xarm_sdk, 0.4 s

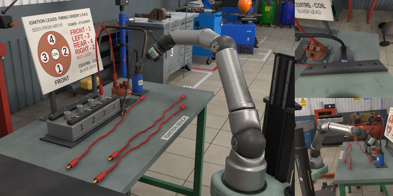R 124 -714 978, 60 -49 -63, -63 -77 0, 15. Base. Camera 832 754 1397, -43 -83 -35, -89 46 0
arm.set_servo_cartesian([124.1, -713.5, 977.9, -180.0, -50.9, -39.2])
arm.set_gripper_position(117)
base.move(0.0, 0.0, 0.0)

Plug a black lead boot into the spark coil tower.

arm.set_servo_cartesian([124.1, -713.5, 979.9, -179.8, -50.9, -39.3])
arm.set_gripper_position(233)
base.move(-0.1, -0.1, 0.0)
